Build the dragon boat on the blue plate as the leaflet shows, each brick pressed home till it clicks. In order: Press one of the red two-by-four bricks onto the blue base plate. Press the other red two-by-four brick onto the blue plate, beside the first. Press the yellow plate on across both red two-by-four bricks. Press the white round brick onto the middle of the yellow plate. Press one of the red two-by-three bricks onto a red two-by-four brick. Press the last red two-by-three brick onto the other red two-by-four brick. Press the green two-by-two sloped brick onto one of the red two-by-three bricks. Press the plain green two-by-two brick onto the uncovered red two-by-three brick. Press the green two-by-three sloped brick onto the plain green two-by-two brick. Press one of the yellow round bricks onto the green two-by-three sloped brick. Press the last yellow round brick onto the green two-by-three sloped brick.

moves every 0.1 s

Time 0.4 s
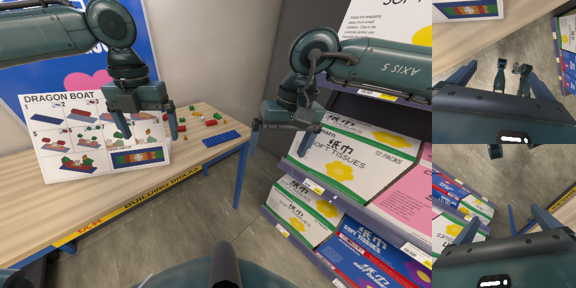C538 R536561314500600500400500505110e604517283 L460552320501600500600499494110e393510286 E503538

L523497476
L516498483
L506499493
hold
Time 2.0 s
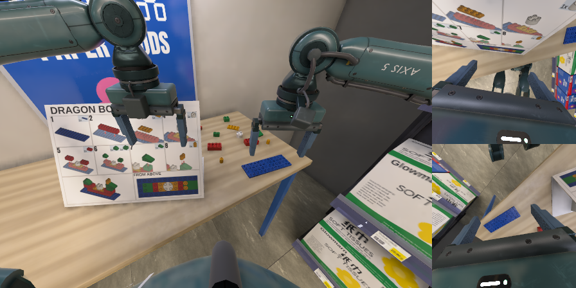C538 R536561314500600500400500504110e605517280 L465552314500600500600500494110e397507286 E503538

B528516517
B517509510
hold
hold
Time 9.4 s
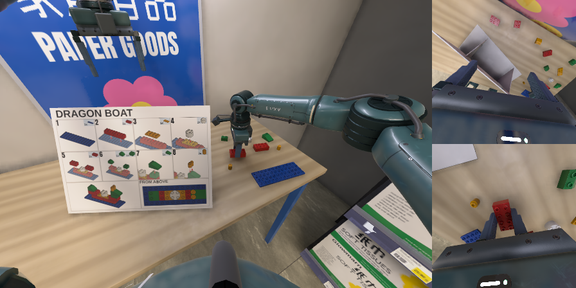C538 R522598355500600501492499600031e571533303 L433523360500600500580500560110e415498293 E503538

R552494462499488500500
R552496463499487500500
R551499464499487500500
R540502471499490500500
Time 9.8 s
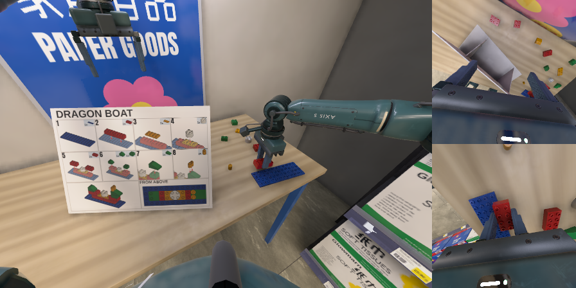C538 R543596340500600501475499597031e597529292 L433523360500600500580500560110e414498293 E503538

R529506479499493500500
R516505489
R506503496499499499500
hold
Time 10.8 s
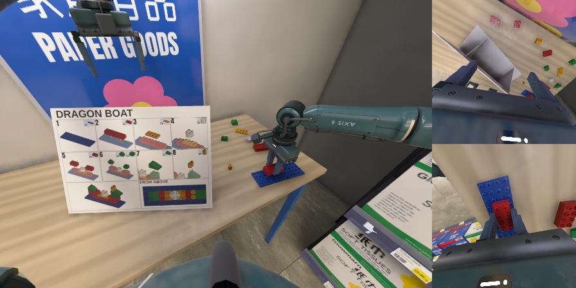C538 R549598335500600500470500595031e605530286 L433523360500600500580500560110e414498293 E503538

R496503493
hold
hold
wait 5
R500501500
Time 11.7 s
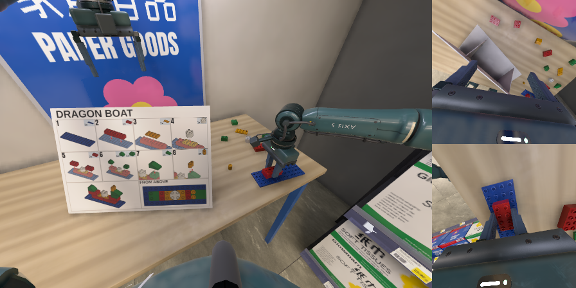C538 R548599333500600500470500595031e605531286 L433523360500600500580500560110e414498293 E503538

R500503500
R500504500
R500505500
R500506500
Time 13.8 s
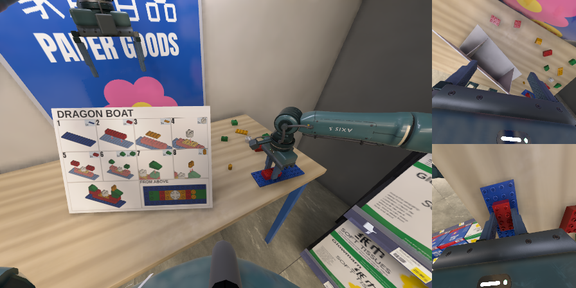C538 R548602334501600500470500595031e605532287 L433523360500600501580500560110e415498294 E503538

R500502500500500501513
R500501500
hold
hold
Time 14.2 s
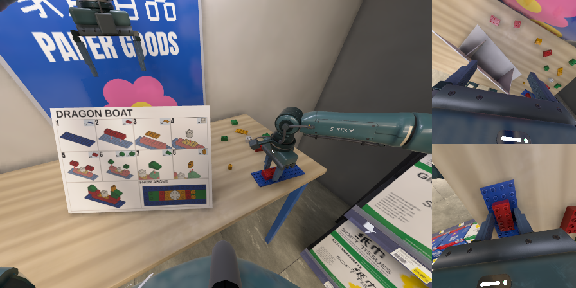C538 R548602333500600501470499595044e605532286 L433523360500600500580500560110e415498293 E503538

R500497501
R500486502e498491500
R500473506500500500506e496484500
R500465519500501499500e490485505
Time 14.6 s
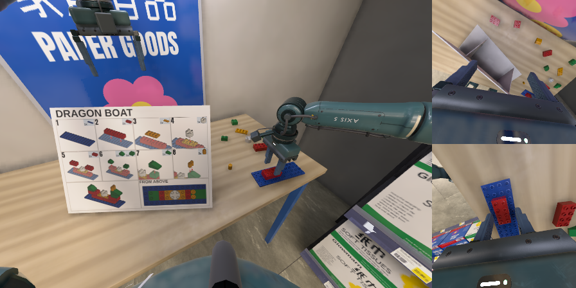C538 R548593335500600501470500596050e604528286 L433522360500600500580500560110e415498293 E503538

R501466534499503500500e483490511
R502481548499504500500e472495519
R502500556500505500500
R502513555500505500500
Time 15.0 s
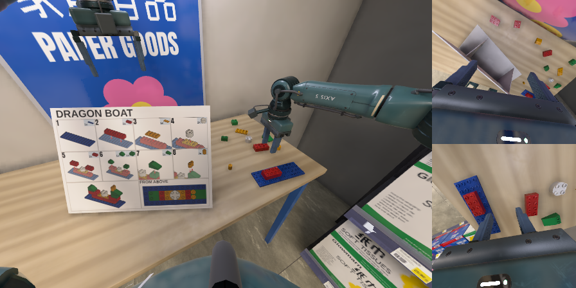C538 R549587356500600499477501597050e593527293 L433523360500600500580500560110e415498293 E503538

R502518552501505500500
R501519541501504499500
R501519529
R501513515
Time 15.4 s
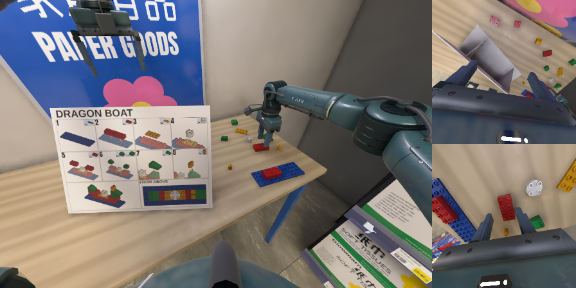C538 R549595372500600499481501598050e577534302 L433523360500600500580500560110e415498293 E503538

hold
hold
hold
hold
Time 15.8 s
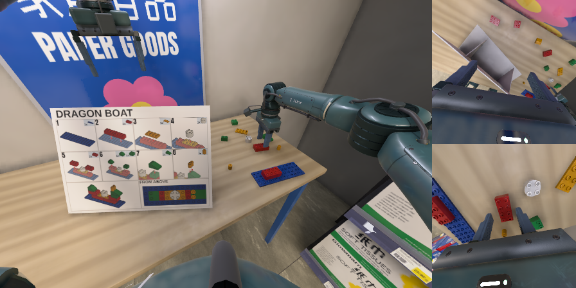C538 R549595373500600500481500598050e575535302 L433523360500600500580500560110e415498293 E503538

R498508501500500500496
R496515502
R497518502
R499515501
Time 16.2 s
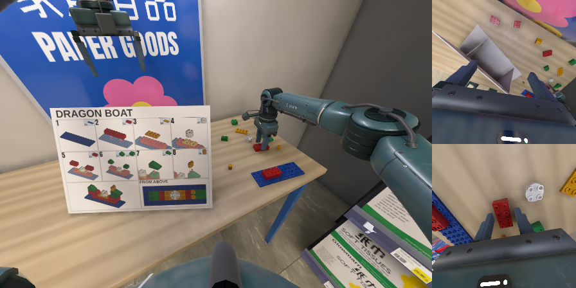C538 R548601373500600500481500598046e573538303 L433523360500600500580500560110e415498293 E503538

R499509500
R500503500
hold
R500500500500500500460
R500500500500500500460
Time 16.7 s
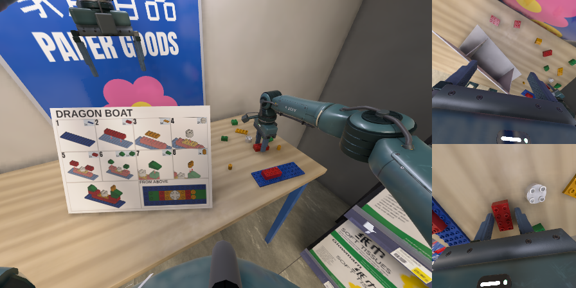C538 R548603373500600500481500598044e573539303 L433523360500600500580500560110e415498293 E503538

R500500500500500500460
R500500500500500500466
hold
hold
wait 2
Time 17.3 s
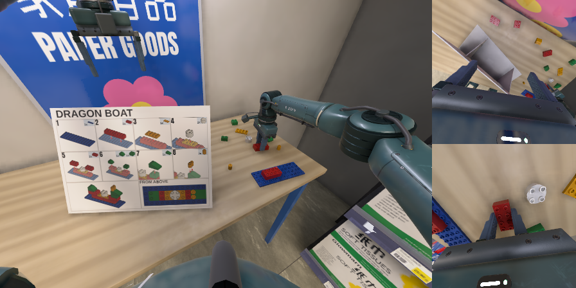C538 R548603373500600500481500598031e573539303 L433523360500600500580500560110e415498293 E503538

R504494490500499500500
R509487480500498500500
R516480469500497500500
R519476460500496500500
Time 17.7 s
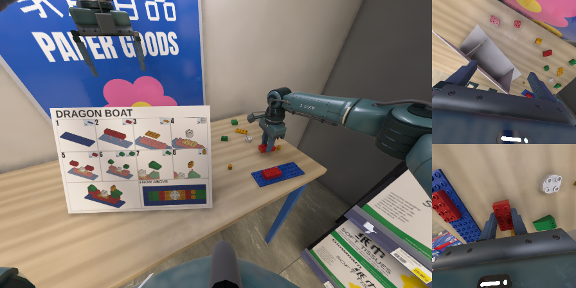C538 R553596363501600501477499597031e585534299 L433523360500600500580500560110e415498293 E503538

R521477454500496501500
R521482452499496501500
R521496453499495500500
R518511460499496500500e530499474
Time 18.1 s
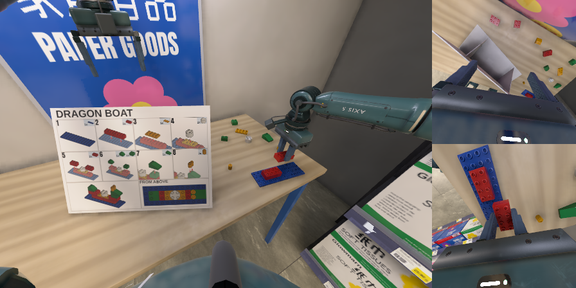C538 R561592343500600501471499596031e606529285 L433523360500600500580500560110e415498293 E503538

R511520475499498500500
R505522489499499500500
R502515497
hold
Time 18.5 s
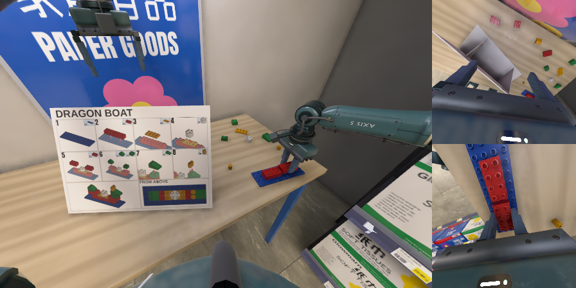C538 R564599338500600500470500595031e610531281 L433523360500600500580500560110e415498293 E503538

hold
hold
R500500500
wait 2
R498500499
R496501498
hold
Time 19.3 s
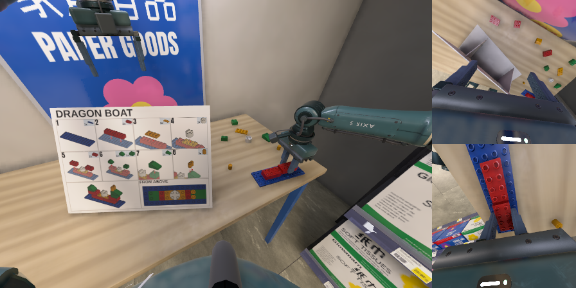C538 R563599338500600500470500595031e610531281 L433523360500600500580500560110e415498293 E503538

R499502500
R500503500
R500504500
R500505500
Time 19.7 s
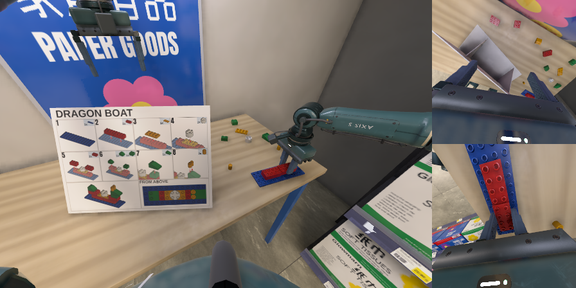C538 R562600338500600500470500595031e610532281 L433523360500600500580500560110e415498293 E503538

R500507500
R500510500
R500512500
hold
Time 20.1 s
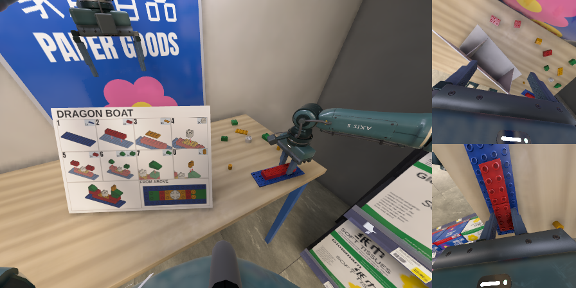C538 R563601338501600501470500595031e610532282 L433522360500600501580500560110e415498294 E503538

R500512500
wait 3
R500510500
hold
hold
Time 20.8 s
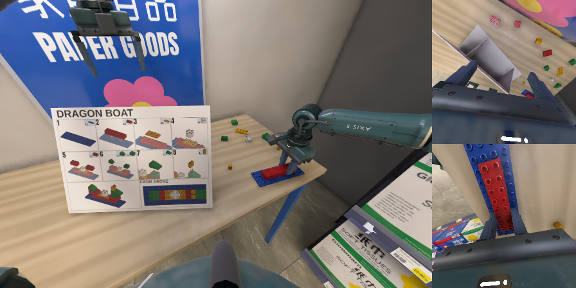C538 R563601338501600501470500595031e610532282 L433522360500600501580500560110e415498294 E503538

R500512500
R500513500
R500515500
R500516500
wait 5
R500508500 L501500490
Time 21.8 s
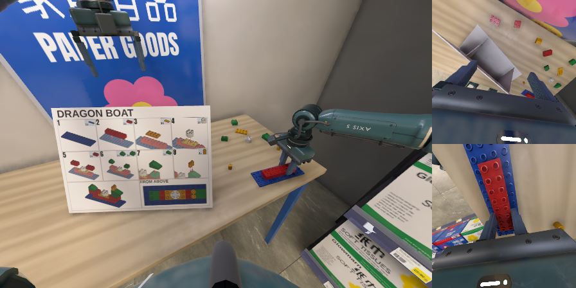C538 R563601338500600501470499595031e610532282 L433522360500600501580500560110e415498294 E503538

R500502500499500500513 L502499476
R500501500 L503497460
R500498500 L504495448e463490464
R501487501 L504494442e467488460
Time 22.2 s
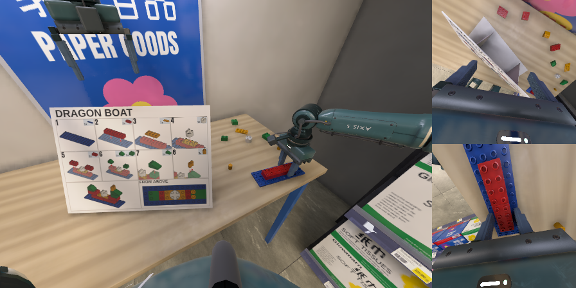C538 R562601338500600500470500595044e610532281 L434521343499600501580500560110e400495282 E503538

R504476505 L505496442e470494463
R513472517 L504497443e473500468
R523473529 L504496446e477502471
R530487537 L503496457
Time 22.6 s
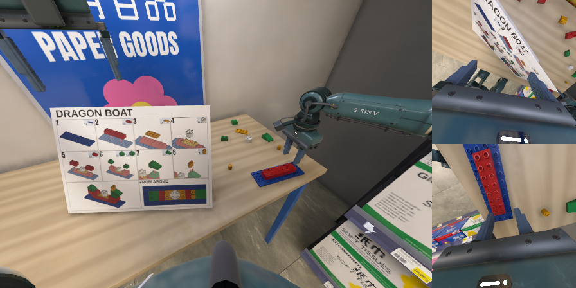C538 R568590345500600500470500595044e609528282 L435519319499600501580500560110e388494267 E503538

R531502539 L503498471
R524512530 L501500485
R515514519
R507510509
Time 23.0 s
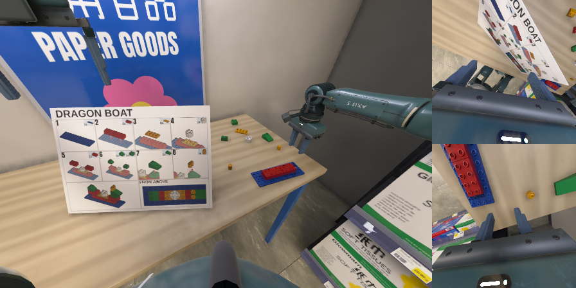C538 R579593358500600500470500595044e604532287 L435519310500600501580500560110e385495264 E503538

hold
hold
hold
B500500501
